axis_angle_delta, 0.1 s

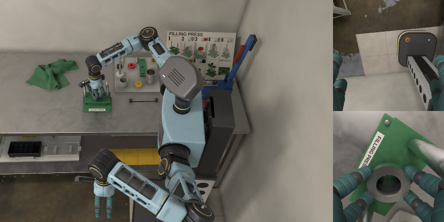R 459 -372 93, 0 0 -100, 60 -80 0, 37, tips 19 -27 130, 19 27 131, -19 27 131, -19 -26 130. L 303 341 391, 0 0 -100, -1 -100 0, 112, tips 19 66 131, 19 -66 131, -19 -66 131, -19 66 131. Base. Camera 203 808 1450, -7 -63 -78, -99 -1 10

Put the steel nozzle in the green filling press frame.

right position: 0.0 0.0 -1.1; rotation: 0.08 -0.97 -0.24 0.1; gripper: 2.3; thumb: 0.0 1.4 -0.4; index: 0.0 -2.3 -0.8; middle: 0.0 -2.3 -0.8; ring: 0.0 2.1 -0.7
left position: 0.0 0.0 0.0; rotation: -0.71 -0.71 -0.03 0.1
base: 0.0 0.0 0.0
